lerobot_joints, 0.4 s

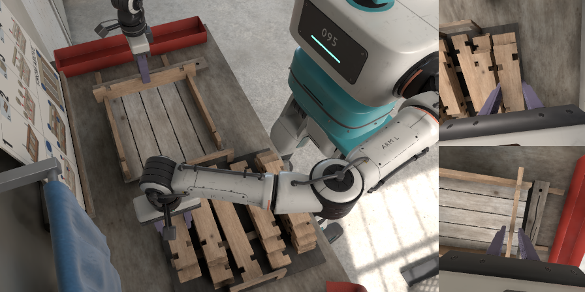R joints 113 61 -122 95 -80 76 38, 473 -375 917, 1 0 -100, -14 -99 0, 34. L joints 87 11 -91 50 89 -87 -61, 599 102 893, -1 0 -100, 98 -17 -1, 50. Torso joints 362. Base. Camera 658 411 1709, -27 -47 -84, -87 49 1
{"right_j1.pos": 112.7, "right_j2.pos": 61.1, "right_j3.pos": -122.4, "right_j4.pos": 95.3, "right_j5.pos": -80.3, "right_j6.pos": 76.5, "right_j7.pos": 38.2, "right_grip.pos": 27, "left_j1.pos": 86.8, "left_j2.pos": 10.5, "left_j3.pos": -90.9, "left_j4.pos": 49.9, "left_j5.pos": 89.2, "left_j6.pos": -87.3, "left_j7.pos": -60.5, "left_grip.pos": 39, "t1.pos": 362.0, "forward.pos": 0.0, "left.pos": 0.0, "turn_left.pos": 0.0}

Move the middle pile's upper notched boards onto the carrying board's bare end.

{"right_j1.pos": 113.7, "right_j2.pos": 61.3, "right_j3.pos": -121.7, "right_j4.pos": 95.4, "right_j5.pos": -79.8, "right_j6.pos": 78.0, "right_j7.pos": 38.1, "right_grip.pos": 27, "left_j1.pos": 81.9, "left_j2.pos": 9.1, "left_j3.pos": -91.6, "left_j4.pos": 47.0, "left_j5.pos": 86.1, "left_j6.pos": -82.5, "left_j7.pos": -61.7, "left_grip.pos": 31, "t1.pos": 362.1, "forward.pos": -0.2, "left.pos": 0.0, "turn_left.pos": 0.0}
